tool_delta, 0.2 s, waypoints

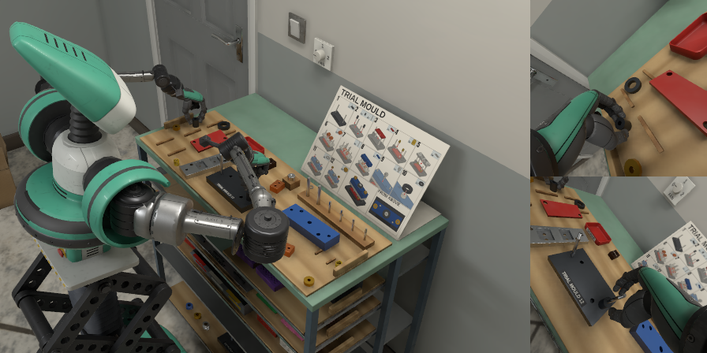R -41 1023 1312, 1 100 1, 46 -2 89, 30, tips 14 25 124, 24 70 125, 7 70 126, -10 40 59, -22 40 54. L -246 1085 1753, 0 100 -1, -85 0 -53, 19, tips 15 -28 124, 24 -62 126, 7 -61 126, -10 -40 66, -22 -39 60. Base. Camera 1121, 0 61 79, 100 0 0

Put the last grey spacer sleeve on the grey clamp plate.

R500501464500500500501t500500500i500499500m500500500r500500503l501498502 L500500500500500500485t500497499i500502499m500502499r500500499l500500500
